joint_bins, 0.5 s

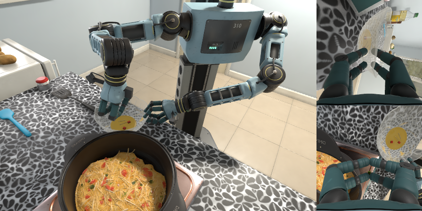R joints 39 82 -27 103 -99 108 42, 403 -474 212, -6 -11 -99, -90 45 0, 0, tips 19 -6 108, 19 7 108, -19 7 108, -19 -7 108. L joints 59 -14 -103 72 -85 13 -36, 267 -350 74, -16 -90 -41, -7 -40 91, 7, tips 19 12 130, 19 -11 130, -19 -11 130, -19 12 131. Torso joints 659. Camera 881 -424 635, -76 15 -63, 15 99 4

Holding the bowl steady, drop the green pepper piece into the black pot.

215 64 55 29 105 113 99 0 128 128 128 128 128 128 128 128 128 128 128 128 128 128 127 128 128 128 128 0 128 128 128 128 128 128 128 128 128 128 128 128 128
